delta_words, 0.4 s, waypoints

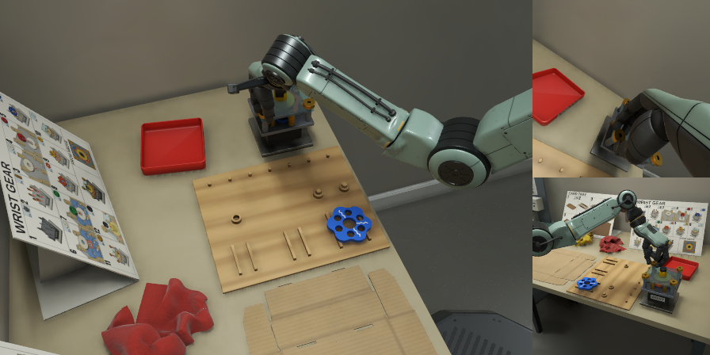R -20 825 870, 0 100 0, -20 0 98, 17, tips 13 37 148, 31 71 149, 8 74 150, -13 49 71. Base. Camera 1786, -1 77 63, 100 2 0

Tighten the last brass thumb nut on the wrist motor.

R right 1 up 1 cw 10 close 16t513525492i497490496m499486494r500501497 B500500500
